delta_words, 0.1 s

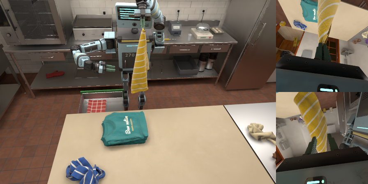R -184 810 1196, 97 21 12, -13 0 99, 37. L 47 457 1190, 7 82 -57, 99 0 11, 3. Base. Camera 2004, 2 67 75, 100 -3 0

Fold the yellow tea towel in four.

R left 1 tipaway 0 L left 1 tipaway 0 open 1 B499505500
